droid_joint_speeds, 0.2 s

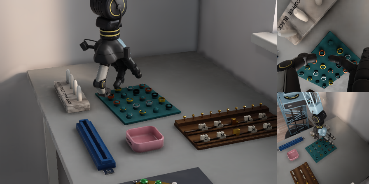R joints 1 35 14 125 -20 20 -22, 577 107 820, 3 3 -100, 63 78 4, 35, tips 0 -31 158, 30 125 156, 0 28 160, -30 125 156. Torso joints 485. Base. Camera 376 -1213 1390, 19 90 -40, 98 -21 0

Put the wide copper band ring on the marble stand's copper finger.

[-0.05, 0.07, -0.05, 0.00, -0.03, -0.07, 0.03, 0.81, 0.000, 0.021, -0.001, 0.000, 0.000, 0.000, 0.000, -0.023, 0.000, 0.000, 0.000, 0.000, 0.000, 0.000, 0.000, 0.00]
